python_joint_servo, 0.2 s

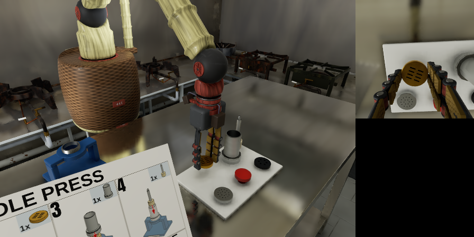R joints -1 50 20 64 0 46 -3, 765 18 78, 0 0 -100, -7 100 0, 50. Torso joints 391. Base. Camera 1156 -380 518, -70 53 -48, 61 79 -1
arm.servo_j([-0.021, 0.873, 0.343, 1.110, 0.001, 0.805, -0.051])
arm.gripper.move(0.050)
torso.move(0.391)
base.move(0.000, 0.000, 0.000)

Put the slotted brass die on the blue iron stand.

arm.servo_j([0.040, 0.758, 0.388, 1.228, 0.004, 0.766, -0.202])
arm.gripper.move(0.040)
